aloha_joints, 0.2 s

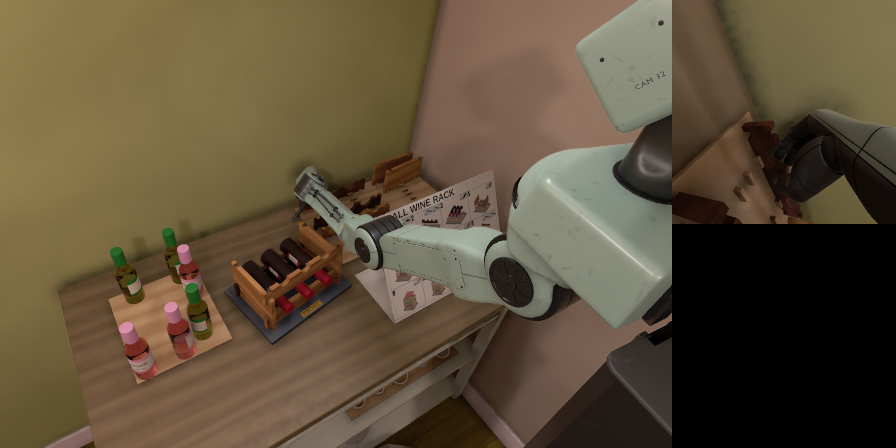R joints -5 46 35 -47 -41 8, 877 -52 48, 15 -64 -75, 98 17 5, 21, tips 19 36 148, 30 76 150, 8 76 150, -13 49 80. Torso joints 725. Base. Camera -141 429 1012, 63 -34 -70, -42 -91 6
[-0.092, 0.796, 0.604, -0.813, -0.710, 0.135, 0.18, 0.019, 0.036, 0.148, 0.030, 0.076, 0.150, 0.008, 0.076, 0.150, -0.013, 0.049, 0.080, 0.725, 0.000, 0.000, 0.000]

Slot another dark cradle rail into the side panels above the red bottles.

[-0.092, 0.819, 0.524, -0.863, -0.671, 0.200, 0.19, 0.019, 0.036, 0.148, 0.030, 0.076, 0.150, 0.008, 0.076, 0.149, -0.013, 0.049, 0.080, 0.725, 0.000, 0.000, 0.000]
